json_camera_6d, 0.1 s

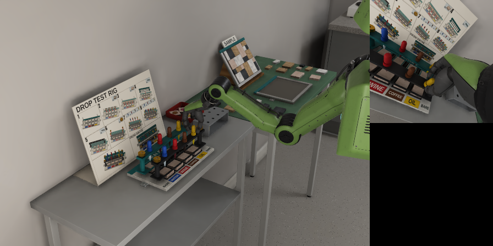R 32 21 1793, 0 88 47, -80 -28 53, 24, tips 15 27 124, 24 66 125, 6 66 125, -10 40 66. Base. Camera 972, 0 -88 -47
{"arm": {"position": [0.032, 0.021, 1.793], "rotation": [-0.603, 0.377, -0.703, -0.798, -0.285, 0.531], "gripper": 0.024, "thumb": [0.015, 0.027, 0.124], "index": [0.024, 0.066, 0.125], "middle": [0.006, 0.066, 0.125], "ring": [-0.010, 0.040, 0.066]}, "base": [0.000, 0.000, 0.000]}

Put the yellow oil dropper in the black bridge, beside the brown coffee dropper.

{"arm": {"position": [0.032, 0.014, 1.790], "rotation": [-0.603, 0.377, -0.703, -0.798, -0.285, 0.531], "gripper": 0.028, "thumb": [0.015, 0.023, 0.124], "index": [0.024, 0.070, 0.125], "middle": [0.006, 0.070, 0.125], "ring": [-0.010, 0.040, 0.066]}, "base": [0.000, 0.000, 0.000]}
